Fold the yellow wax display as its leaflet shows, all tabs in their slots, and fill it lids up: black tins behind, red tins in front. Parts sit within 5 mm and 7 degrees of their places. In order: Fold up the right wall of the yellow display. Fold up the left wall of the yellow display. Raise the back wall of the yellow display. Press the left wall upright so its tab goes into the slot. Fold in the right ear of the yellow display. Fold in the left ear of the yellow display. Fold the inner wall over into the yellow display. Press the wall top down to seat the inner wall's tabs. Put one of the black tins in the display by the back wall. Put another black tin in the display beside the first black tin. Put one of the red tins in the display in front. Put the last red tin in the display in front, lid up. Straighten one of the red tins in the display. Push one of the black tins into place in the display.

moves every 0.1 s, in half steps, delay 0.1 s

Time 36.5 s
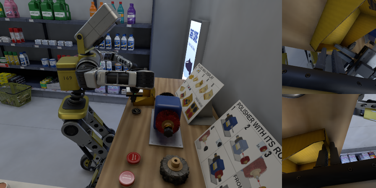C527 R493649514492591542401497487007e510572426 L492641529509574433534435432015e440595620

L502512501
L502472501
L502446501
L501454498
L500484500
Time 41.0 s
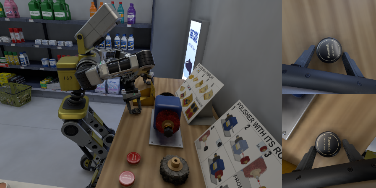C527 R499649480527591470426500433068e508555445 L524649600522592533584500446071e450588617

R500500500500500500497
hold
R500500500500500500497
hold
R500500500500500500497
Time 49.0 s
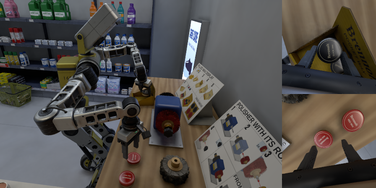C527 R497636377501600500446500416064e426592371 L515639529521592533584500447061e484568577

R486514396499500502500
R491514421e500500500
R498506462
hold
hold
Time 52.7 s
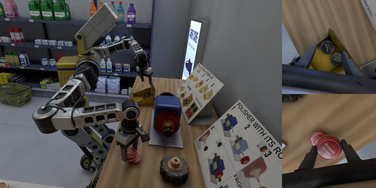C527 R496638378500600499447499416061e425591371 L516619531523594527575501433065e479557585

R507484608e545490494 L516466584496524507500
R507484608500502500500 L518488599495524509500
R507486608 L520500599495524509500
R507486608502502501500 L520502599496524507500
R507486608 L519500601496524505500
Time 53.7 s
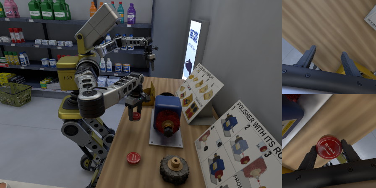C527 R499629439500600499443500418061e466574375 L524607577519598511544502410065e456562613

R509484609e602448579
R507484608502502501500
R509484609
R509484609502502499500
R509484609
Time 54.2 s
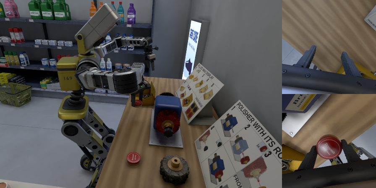C527 R501626465500600499442499419061e493561397 L525607577519598511543502410065e456562612

R508484610501502498500e552472608
R506484610500502500500e542474610
R509486609502502501500e530482606
R508492604502502501500
R506520589
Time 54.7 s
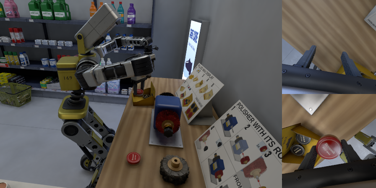C527 R502622494500600499440499420061e506555427 L525607577519598511543502410065e456562613

R505554570
R505584541 L500500500
R504594514
R502562501
R501522498
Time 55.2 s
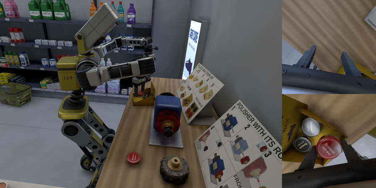C527 R503637513500600499440499420061e510563444 L525607577519598511543502410065e456562613

hold
hold
hold
hold
R500510500500506500500
R500522500500510500500
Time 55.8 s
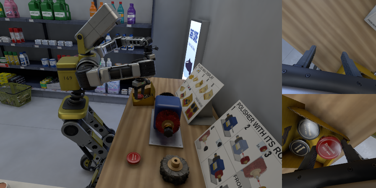C527 R503640513500600500439500420061e511564444 L525607577519598511543502410065e456562613

R500534500
R500538500e502512507
R500532500
R502522501
R500512500
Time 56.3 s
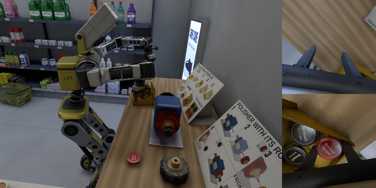C527 R503648513500600500436500423061e511568446 L525607577519598511543502410065e456562613

R500504500
hold
hold
R500500500500500500510
R500500500500500500503
R500486500500502500497
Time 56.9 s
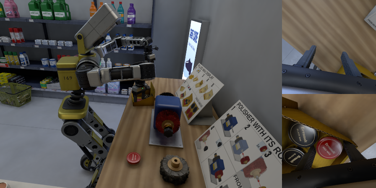C527 R504649513500600500436500423071e511569446 L525607577519598511543502410065e456562613

R500462500
R501444482
R502440449500498500497
R502444421500496500496
R502448411500492500500
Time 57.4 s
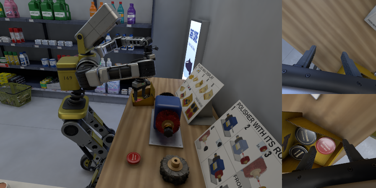C527 R504637506500600500436500423068e510563439 L525607577519598511543502410065e456562613

R502454407500486500500
R500458404498484499500e463482398
R501470402498482499500e456490400
R499486400498482501500e450504398
R497498395498482501500
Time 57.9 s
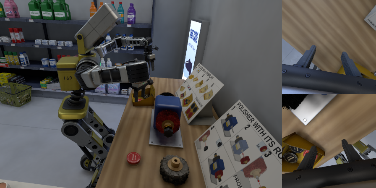C527 R504627483501600501446501416064e502558412 L525607577519598511543502410065e456562613

R495508395498482501500
R494512396500482500500
R496512397500482500500
R496512397498482499500
R494512396498482501500
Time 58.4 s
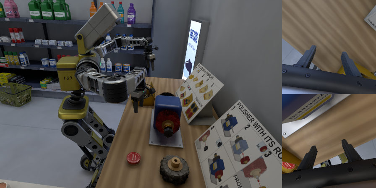C527 R503629452500600501463501407064e482567385 L525607577519598511543502410065e456562613

R495512395498482501500
R495512395498482499500
R497512395498484499500
R497512395498484499500
R497512395498482499500e415544490
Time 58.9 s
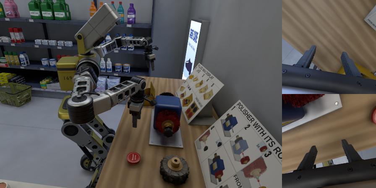C527 R502632424500600501478501402064e455579371 L525607577519598511543502410065e456562613

R494512396498482501500e424542495
R496512397498484499500e435536502
R497512395498484499500
R496516397498488499500
R496522399
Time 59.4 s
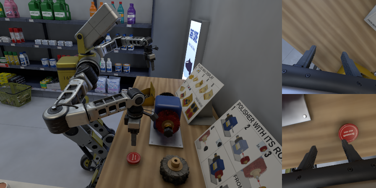C527 R500635396501600501494501400064e434589370 L525607577519598511543502410065e456562613

R497518422e478510504
R498508462
hold
hold
R502500501499500502500
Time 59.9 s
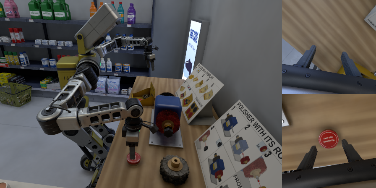C527 R500638383501600500495500400064e428591371 L525607577519598511543502410065e456562613

hold
hold
R502526501500500500507
R504550499
R504554499 L500500500
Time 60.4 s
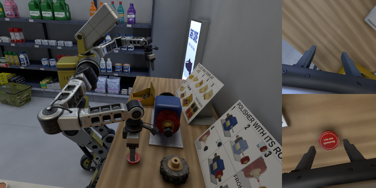C527 R500642383500600500495500400071e429591371 L525607577519598511543502410065e456562613

R500546500e502502501
R500526500e498508501
R500508500e498506501
hold
hold
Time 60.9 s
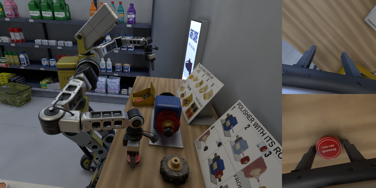C527 R500650383500600500495500400071e429591371 L525607577519598511543502410065e456562613

R500500500500500500497
R500500500500500500496
hold
R500500500500500500497
hold
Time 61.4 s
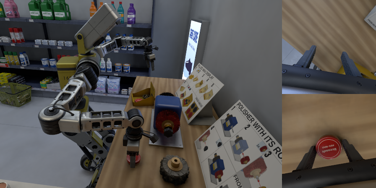C527 R500650383500600500495500400067e429591371 L525607577519598511543502410065e456562613

R500500500500500500497
hold
R500500500500500500497
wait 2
R500498500500500500496
R500486500500500500508
R500472506
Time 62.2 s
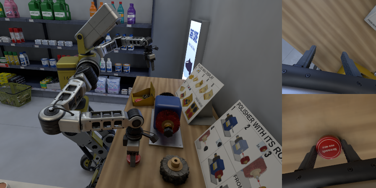C527 R500649383500600500495500400061e429591371 L525607577519598511543502410065e456562613

R501456532
R503446561500498500500
R504456587500492500500e535490495
R504474601500486500500e547490497
R505484607500480500500
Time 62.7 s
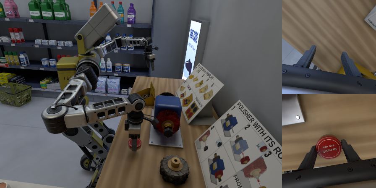C527 R501639395500600500498500400061e433589370 L525607577519598511543502410065e456562613

R505484607502476501500
R505484607502476501500
R505484607502476501500
R504484609502476501500
R507484608502476501500
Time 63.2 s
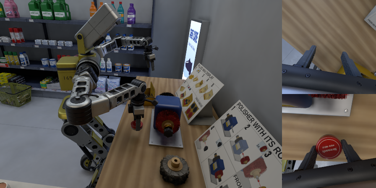C527 R502634427500600500521500402061e453580371 L525607577519598511543502410065e456562613

R507484608502474501500
R506484610502474501500e606444559
R504482609502476501500e601442575
R507482608501476498500
R507484608502476499500
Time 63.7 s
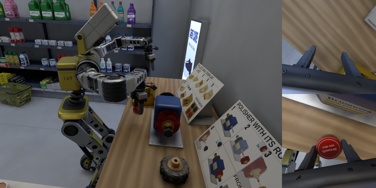C527 R503630456500600499543500410061e482566385 L525607577519598511543502410065e456562613

R506484610502476501500
R506486610502476501500
R504494611502474501500e557478606
R500506608502474501500e548486607
R497516607502476499500e540496607
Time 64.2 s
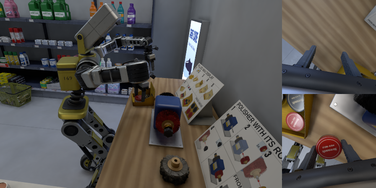C527 R504627485499600499562500422061e502558412 L525607577519598511543502410065e456562613

R495524607502476499500
R495526607501476498500
R495528605500478500500
R495530605502482501500
R496534601502490499500
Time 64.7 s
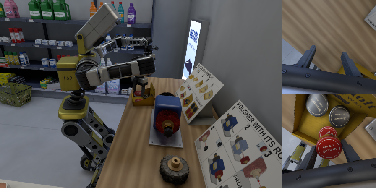C527 R502634514499600499578500437061e510560442 L525607577519598511543502410065e456562613

R497536591
R499526554
R501510517
hold
hold
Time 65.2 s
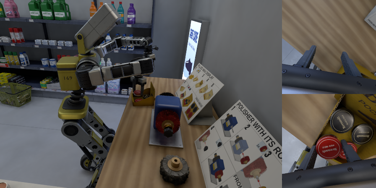C527 R501640529500600500579500439061e509566460 L525607577519598511543502410065e456562613

hold
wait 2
R504500501
hold
R500500500
hold
